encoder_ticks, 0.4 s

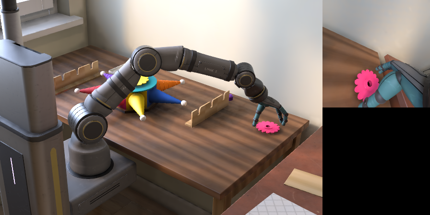R joints 24 40 -24 69 23 37 -11, 535 -370 26, 0 -1 -100, 77 -64 0, 81, tips 12 -10 103, 20 89 104, 5 90 105. Torso joints 308. Base. Camera -812 -1034 844, 68 57 -46, 65 -76 1
2320,2507,1775,2831,2307,2471,1918,81,12,-10,103,20,89,104,5,90,105,308,0,0,2048

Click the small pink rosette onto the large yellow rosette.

2322,2520,1783,2843,2312,2444,1914,69,12,1,104,20,81,105,5,81,105,308,0,0,2048
